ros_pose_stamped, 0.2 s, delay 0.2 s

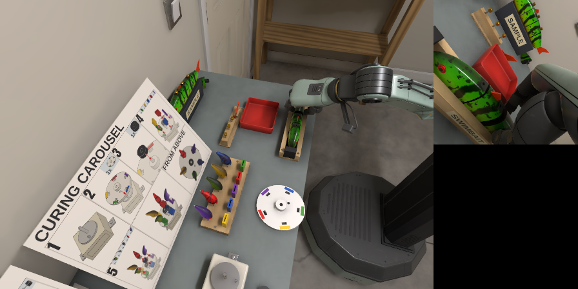R 476 68 53, 5 -44 -90, 100 -2 7, 11, tips 20 35 148, 21 77 150, 9 54 76, -13 51 68. Base. Camera 507 693 669, 24 -55 -80, -94 -32 -6
pose: {position: {x: 0.4763, y: 0.0680, z: 0.0528}, orientation: {x: 0.701, y: 0.676, z: -0.136, w: 0.182}}
gripper: {position: 0.0109}
thumb: {thumb_x: 0.0196, thumb_y: 0.0351, thumb_z: 0.1481}
index: {index_x: 0.0211, index_y: 0.0767, index_z: 0.1498}
middle: {middle_x: 0.0085, middle_y: 0.0536, middle_z: 0.0761}
ring: {ring_x: -0.0135, ring_y: 0.0513, ring_z: 0.0676}
base: {forward: 0.0000, left: 0.0000, turn_left: 0.000}

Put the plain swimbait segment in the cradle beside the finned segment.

pose: {position: {x: 0.4763, y: 0.0785, z: 0.0525}, orientation: {x: 0.701, y: 0.677, z: -0.136, w: 0.180}}
gripper: {position: 0.0000}
thumb: {thumb_x: 0.0211, thumb_y: 0.0468, thumb_z: 0.1453}
index: {index_x: 0.0227, index_y: 0.0656, index_z: 0.1467}
middle: {middle_x: 0.0085, middle_y: 0.0532, middle_z: 0.0763}
ring: {ring_x: -0.0134, ring_y: 0.0505, ring_z: 0.0680}
